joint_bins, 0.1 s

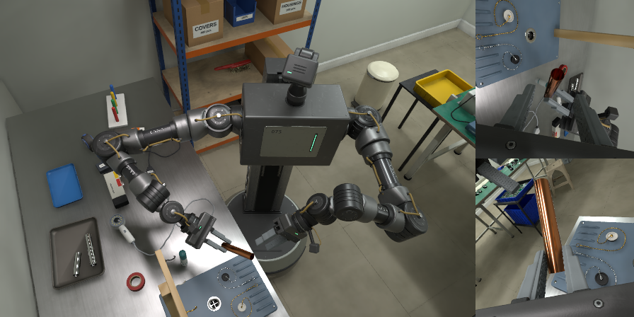R joints 64 78 -75 129 -23 10 86, 454 -235 186, 36 83 -42, 86 -47 -20, 21. L joints 82 11 -62 113 -69 -20 13, 483 -115 266, 25 -75 -61, 8 -61 79, 50. Torso joints 687. Base. Camera 897 -255 1244, -60 5 -80, 2 100 5

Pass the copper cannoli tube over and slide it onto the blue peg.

128 128 128 128 128 128 128 0 127 126 127 125 129 126 126 117 128 128 128 128
